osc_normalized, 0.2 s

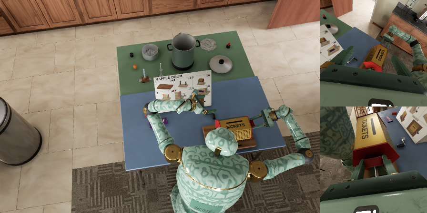R 478 -228 192, -32 80 -50, 93 37 0, 49. L 420 90 443, 50 -72 -48, -77 -63 14, 110. Base. Camera -363 147 1758, 47 14 -87, 23 -97 -4

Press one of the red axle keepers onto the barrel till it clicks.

[-0.001, 0.003, -0.022, -0.007, -0.001, -0.002, 0.29, 0.000, 0.000, 0.000, 0.000, 0.000, 0.000, -1.00, 0.000, 0.000, 0.000]
